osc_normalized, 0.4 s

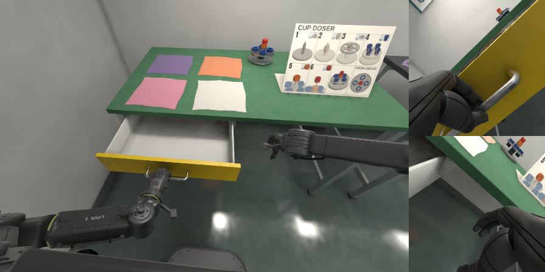R 514 -228 817, 0 0 -100, 99 -11 0, 54, tips 13 6 105, 20 73 105, 5 73 105, -9 34 55, -18 33 50. L 387 171 761, 50 0 -87, -87 0 -50, 1, tips 13 -31 104, 18 -45 105, 4 -45 105, -10 -47 102, -24 -45 92. Base. Head 5 50. Camera 131 7 1339, 64 6 -77, 9 -100 0

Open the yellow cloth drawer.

[0.000, 0.000, 0.000, 0.000, 0.000, 0.000, -0.35, 0.000, 0.000, 0.000, 0.000, 0.000, 0.000, 0.000, 0.000, 0.000, 0.000, 0.000, 0.000, 0.000, 0.000, 0.000, -0.060, 0.005, -0.001, 0.000, 0.000, 0.000, 1.00, 0.000, 0.000, 0.000, 0.000, 0.000, 0.000, -0.001, -0.006, 0.006, -0.004, -0.001, 0.007, 0.000, 0.000, 0.000, 0.000, 0.000, 0.000, 0.000, 0.000]
